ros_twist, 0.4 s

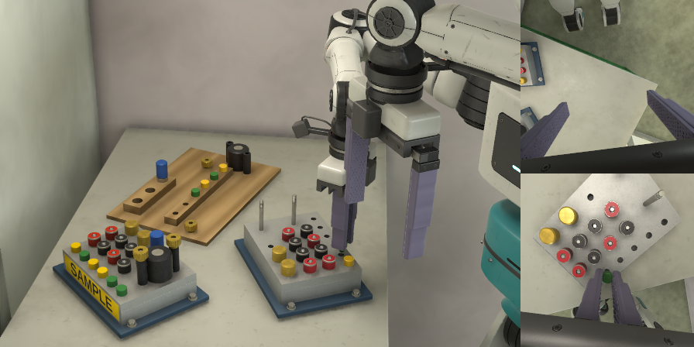R 299 -270 88, 0 0 -100, -82 -57 0, 16. L 437 57 343, 0 0 -100, 0 100 0, 128. Base. Camera 946 826 894, -36 -80 -47, -91 40 1

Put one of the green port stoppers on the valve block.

right_twist: {linear: {x: 0.003, y: -0.002, z: -0.018}, angular: {x: 0.00, y: 0.00, z: 0.00}}
right_gripper: {position: 0.008}
left_twist: {linear: {x: 0.000, y: 0.000, z: 0.000}, angular: {x: 0.00, y: 0.00, z: 0.00}}
left_gripper: {position: 0.128}
cmd_vel: {linear: {x: 0.000, y: 0.000}, angular: {z: 0.000}}
